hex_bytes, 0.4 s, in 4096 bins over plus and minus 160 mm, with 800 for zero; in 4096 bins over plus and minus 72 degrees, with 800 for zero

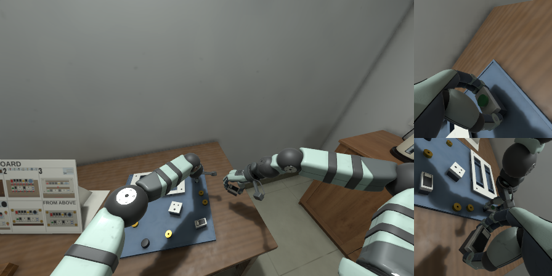R 110 514 343, 0 100 -1, -87 0 50, 39, tips 13 13 104, 20 64 106, 5 63 105, -8 36 47. L -58 601 475, 0 100 1, 21 1 -98, 38, tips 13 -14 104, 19 -65 105, 5 -64 105, -8 -34 49. Base. Camera 1415, 0 59 81, 100 0 0

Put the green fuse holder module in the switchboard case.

800800800800800800B4F8008008008008008008008008008008008007FB8077D9800800800B478008008008008008008008008007F37F47F6800800800
